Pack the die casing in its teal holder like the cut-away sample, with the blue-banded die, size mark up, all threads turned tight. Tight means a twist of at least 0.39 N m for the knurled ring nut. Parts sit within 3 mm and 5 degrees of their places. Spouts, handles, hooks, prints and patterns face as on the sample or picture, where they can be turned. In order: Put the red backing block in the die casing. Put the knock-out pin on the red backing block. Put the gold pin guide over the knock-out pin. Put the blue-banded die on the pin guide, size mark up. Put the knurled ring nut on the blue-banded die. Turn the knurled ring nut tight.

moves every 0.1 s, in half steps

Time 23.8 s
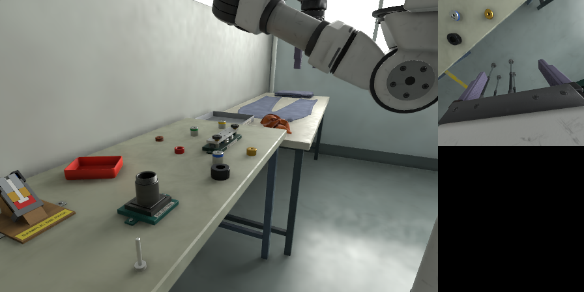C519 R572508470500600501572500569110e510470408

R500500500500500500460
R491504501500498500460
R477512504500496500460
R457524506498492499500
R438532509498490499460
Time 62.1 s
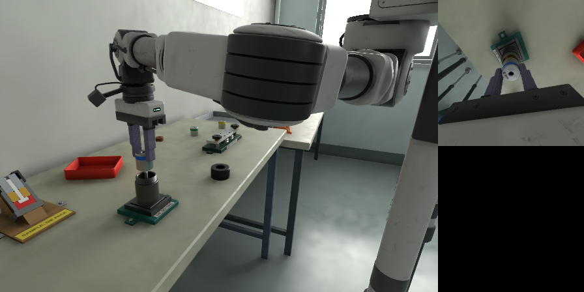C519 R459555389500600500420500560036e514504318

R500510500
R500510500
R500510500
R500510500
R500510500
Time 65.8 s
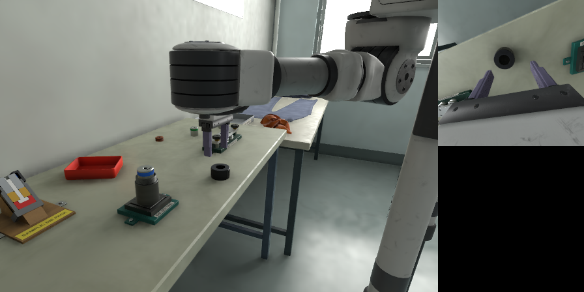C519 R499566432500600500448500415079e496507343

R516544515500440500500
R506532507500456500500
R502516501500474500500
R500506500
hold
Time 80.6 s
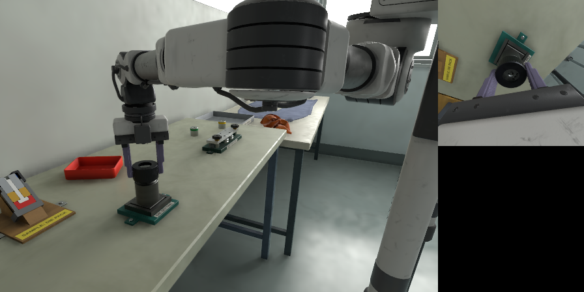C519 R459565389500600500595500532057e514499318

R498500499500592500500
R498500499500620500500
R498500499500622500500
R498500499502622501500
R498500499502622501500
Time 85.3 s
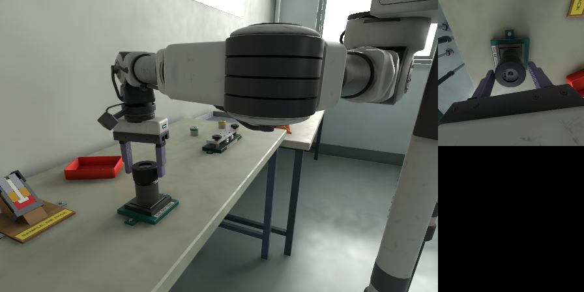C519 R459565389500600500401500515071e514504317

R500500500500380500500
R500500500499380502500
R500500500500380500500e499498502
R500500500498378499500
R500500500498378499500
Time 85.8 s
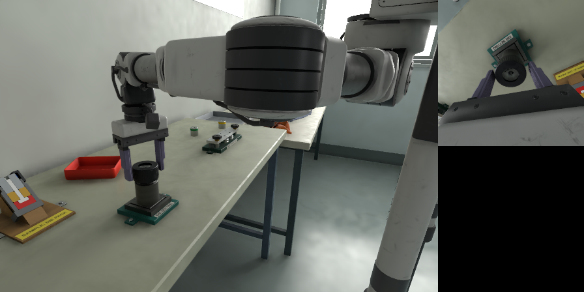C519 R459565389500600500438500422071e514502317

R500498500500380500500e500498500
R500500500500380500500
R500500500500380500500
R500502500498380499500
R500500500498380499500e500498500
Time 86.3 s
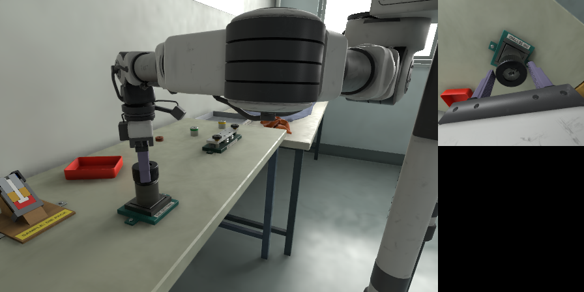C519 R459565389500600500536500407071e514501317

R500500500498378499500
R500500500499378502500
R500500500499380502500
R501500498498380499500
R500500500498380499500
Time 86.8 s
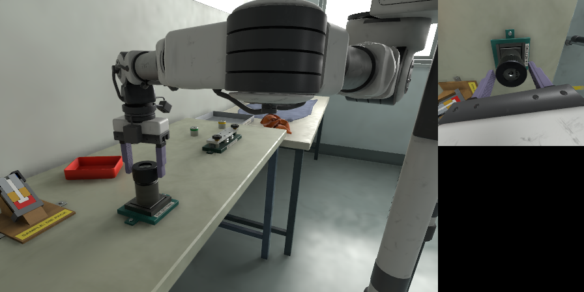C519 R459565389500600500599500485071e514499318

R499500502500386500460e499494502
R500500500500420500460
R501500498500458500460
R500500500500486500460
R498500499500496500460
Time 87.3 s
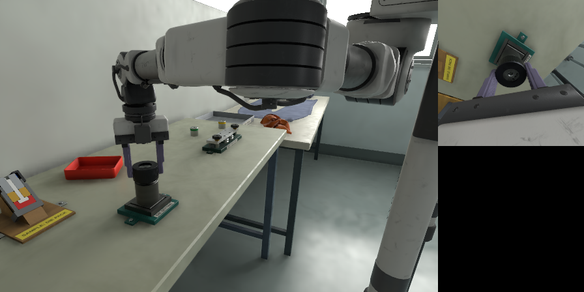C519 R459565389500600500595500533057e514498318

R498500499500500500490
R498500499500500500490
R498500499500500500490
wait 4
R498500499500546500500
R498500499500594500500
R498500499502620501500
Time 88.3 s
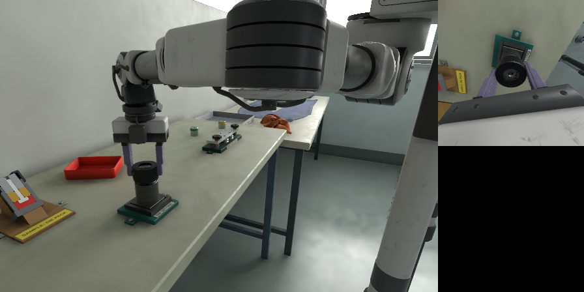C519 R459565389500600500600500494056e514498318

R498500499502622501500
R498500499502622501500e501512498
R497500501502622501500
R497500501502622501500
R497500501502622501500
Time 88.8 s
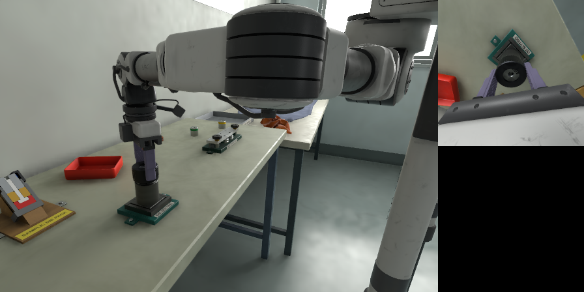C519 R459565389500600499546500411056e514500318

R497500501503624499500
R497498501503624499500e501512498
R497498501502622501500
R497498501502622501500
R497498501502622501500
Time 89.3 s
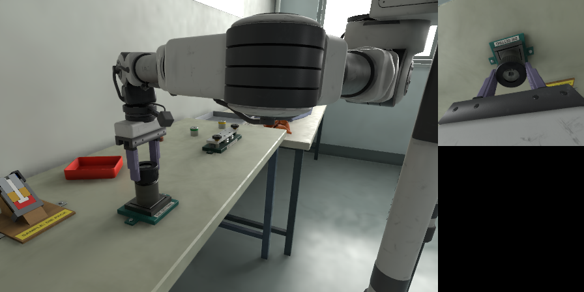C519 R459565389500600499446499416056e514502317

R497498501503624499500
R497498501503624499500
R497498501503622499500
R499498502503622499500
R499498502503622499500
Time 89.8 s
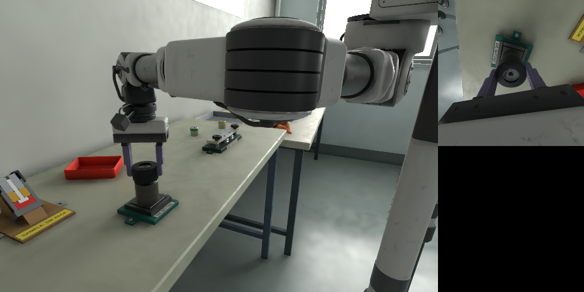C519 R459565389500600499400500504056e514503317

R499498502503622499500
R499498502503622499500
R499498502503622499500
R499498502501622498500
R499498502501622498500
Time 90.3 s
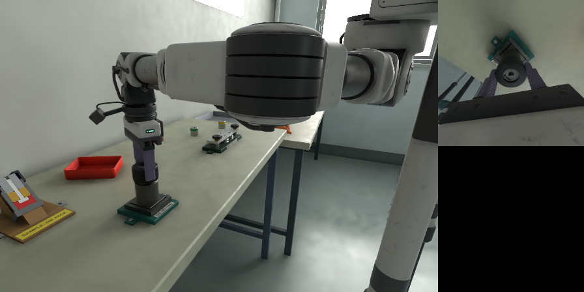C519 R459565389500600500444500583056e514504317

R500498500501622498500
R500498500500620500500e501510498
R500498500500620500500
R500498500500620500500
R500498500500614500514
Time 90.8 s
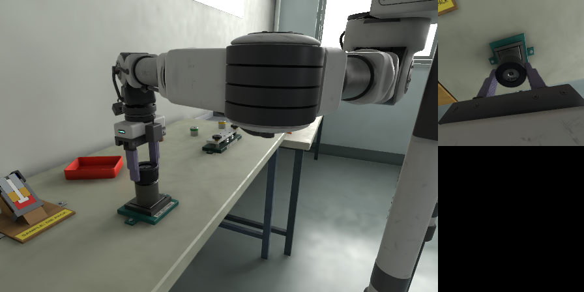C519 R459565389500600500553500585056e514505317

R500498500500582500500
R500496500500546500500
R500496500498518499500
R500500500
hold
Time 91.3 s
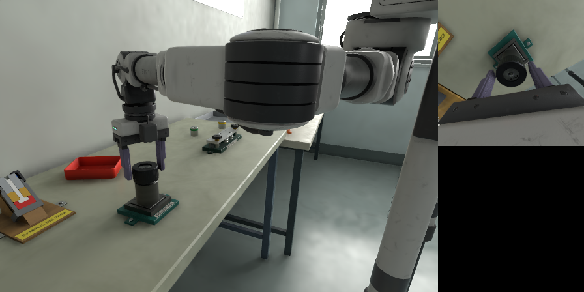C519 R459565389500600500576500565070e514505317

hold
hold
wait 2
R500500500500454500500
R500500500500408500500
R500500500500380500500e500504500
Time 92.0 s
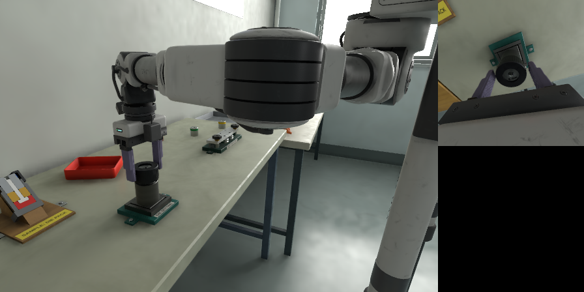C519 R459565389500600500553500584070e514505317

R500500500500380500500
R500500500500380500500
R500500500500380500500
R500500500500378500500
R500500500500378500500
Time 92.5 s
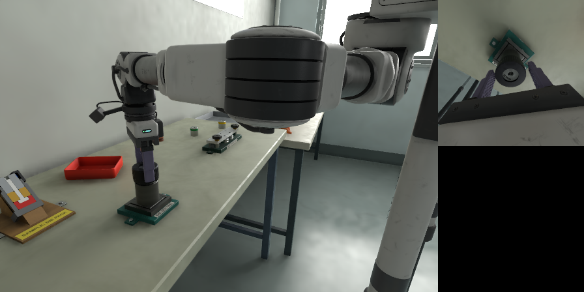C519 R459565389500600500445500583070e514504317

R500500500498380499500e500498500
R500500500498380499500
R500500500500380500500
R500498500500378500500
R500500500500378500500e500498500
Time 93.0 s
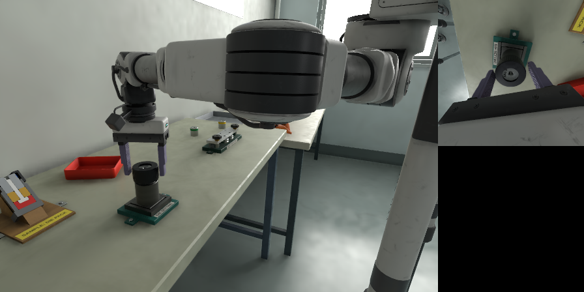C519 R459565389500600500400500494070e514503317

R500500500500380500500
R500500500500380500500
R500500500498380499500e500496500
R500500500498380499500
R500500500500380500500
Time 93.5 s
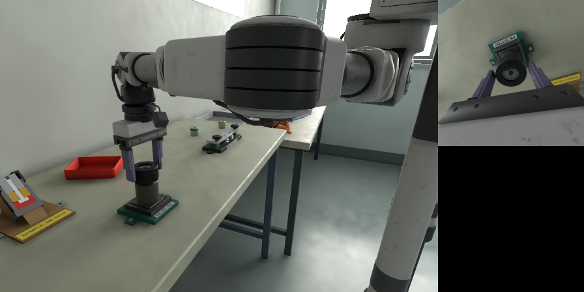C519 R459565389500600500455500411070e514502318

R500500500500378500500e500500500
R500500500500378500500
R500500500498380499500
R500500500498380499500
R500500500498380499500
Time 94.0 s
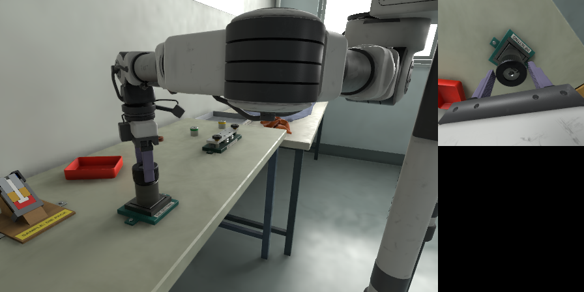C519 R459565389500600500545500411070e514501318

R500500500499378502500e499496502
R500500500499378502500
R500500500500380500500
R500500500499380497500
R500500500498386499460
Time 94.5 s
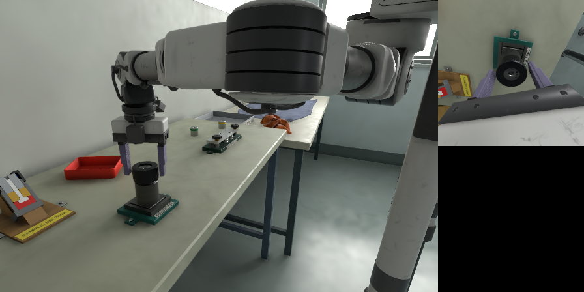C519 R459565389500600500600500495070e514499318

R500500500500420500460
R500500500500458500460
R500500500500486500500
R500500500500496500460
R498500499500500500490
R498500499500500500490
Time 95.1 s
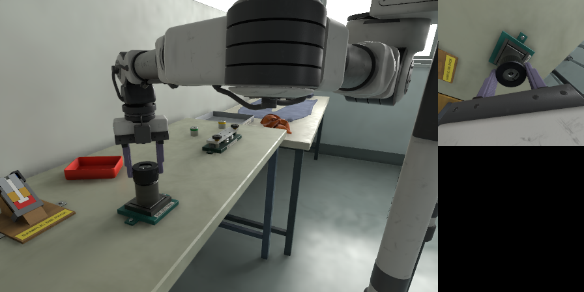C519 R459565389500600500594500533057e514498318

R498500499500500500490
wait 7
R498500499500546500500e501512496
R498500499500594500500
R498500499502620501500
R498500499502622501500
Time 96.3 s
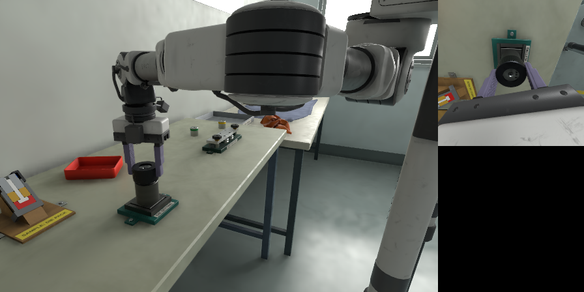C519 R459565389500600500596500474057e514500318

R498500499502622501500
R498500499502622501500
R497500501502622501500
R497500501502622501500
R497500501503622499500
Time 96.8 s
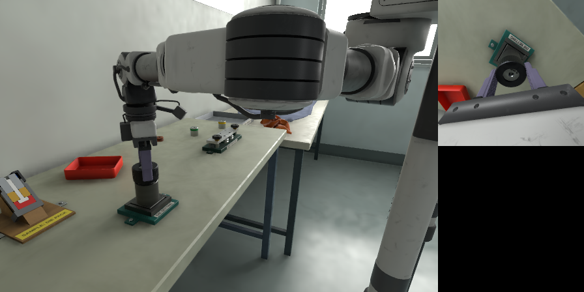C519 R459565389500600499526499403057e514501318

R497498501503622499500
R497498501503622499500e501512498
R497498501503622499500
R497498501503622499500
R497498501503622499500
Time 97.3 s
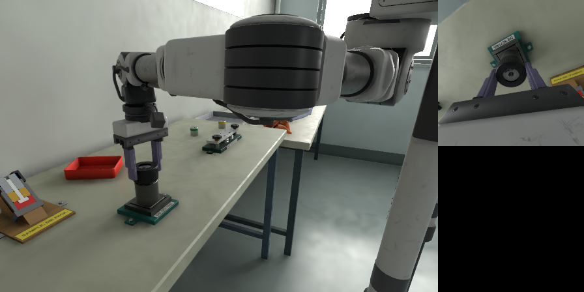C519 R459565389500600499430499429057e514502318

R499498502503622499500
R499498502503622499500
R499498502503624499500
R499498502503622499500
R499498502503622499500
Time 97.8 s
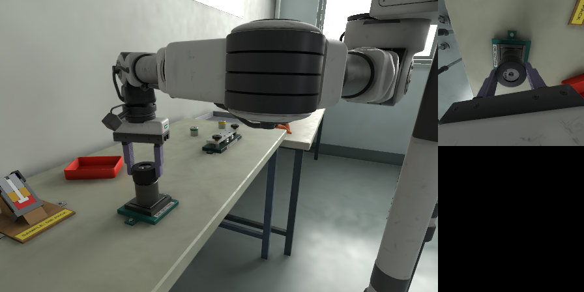C519 R459565389499600500403500525057e514503317

R499498502501622498500
R499498502501622498500e497508503
R501498503501622498500
R502498501500620500500
R502498501500620500500
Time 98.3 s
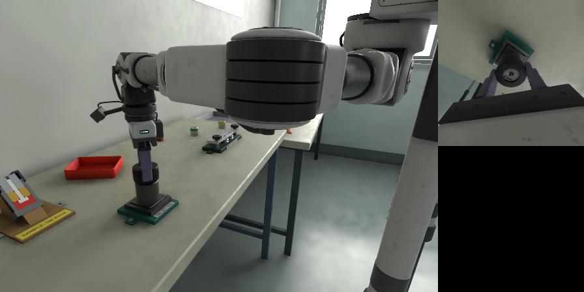C519 R459565389500600500472499596057e514505317

R500498500500622500500
R500500500500482500500
hold
hold
hold
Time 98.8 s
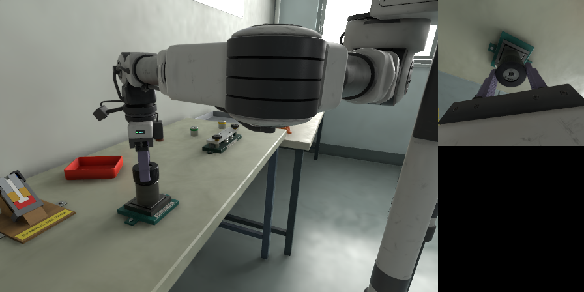C519 R459565389499600500477500597057e514504317

hold
R500500500502492501521
hold
hold
hold
hold
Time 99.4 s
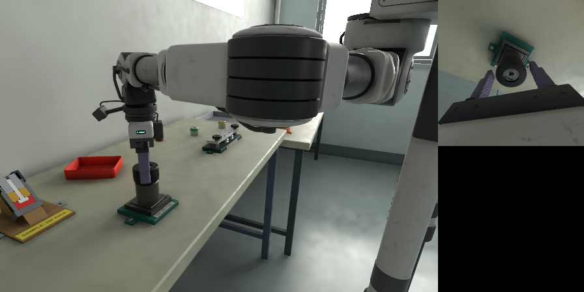C519 R459565389499600500475500597076e515504317

hold
R500498500
R500486500
R500468500
R500446500
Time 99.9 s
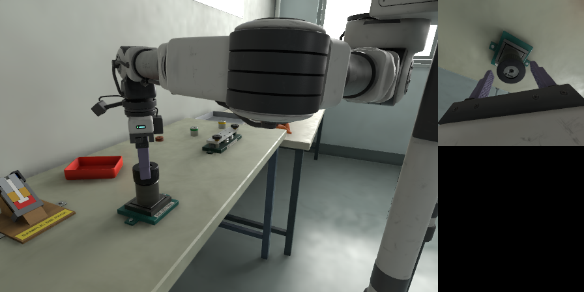C519 R459561389499600501474499596078e515503317

R500428500
R500418500
R500416500
R500432500
R500450500
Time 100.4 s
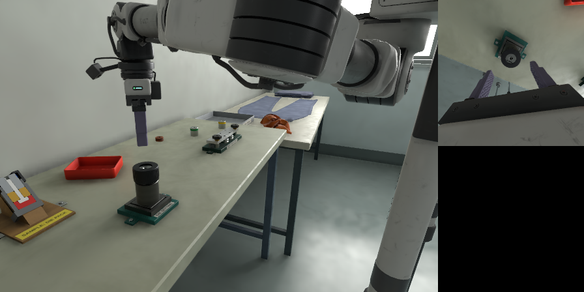C519 R459542389499600501474499596078e515493318

R500474500
R500490500
hold
hold
hold
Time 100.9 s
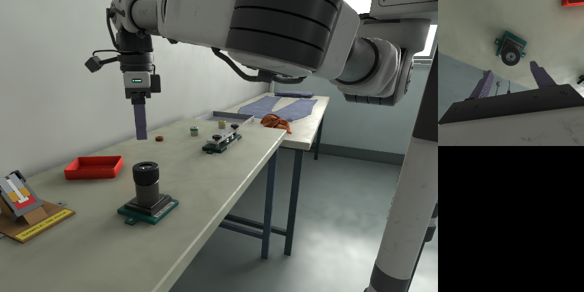C519 R459540389499600501474499596078e516492318

hold
hold
hold
hold
hold
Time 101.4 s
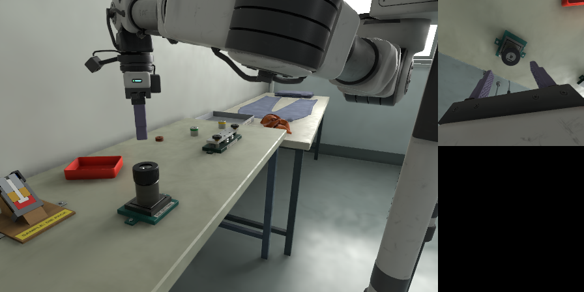C519 R459540389499600501474499596078e516492318

done
